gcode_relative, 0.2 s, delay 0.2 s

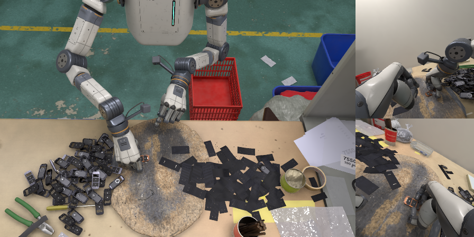R 524 -61 7, -4 25 -97, 98 19 1, 11, tips 17 27 106, 18 62 108, 6 43 73, -10 40 65, -21 39 59. L 438 -1 116, 56 -45 -69, -80 -10 -59, 0, tips 21 -44 80, 17 -48 125, 6 -44 75, -10 -40 67, -22 -39 60. Camera 962 14 980, -53 5 -85, 2 100 5

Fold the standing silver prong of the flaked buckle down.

T1 G91 G1 X0.0 Y0.0 Z0.0 A0.0 B0.0 C0.0 S0.0
T1 M100 (index) -0.2 -1.5 0.5
T1 M100 (middle) 0.0 0.0 -1.3
T1 M100 (ring) 0.0 -0.1 -1.3
T1 M100 (little) -0.1 1.1 -2.2
T2 G91 G1 X16.9 Y-6.6 Z-16.3
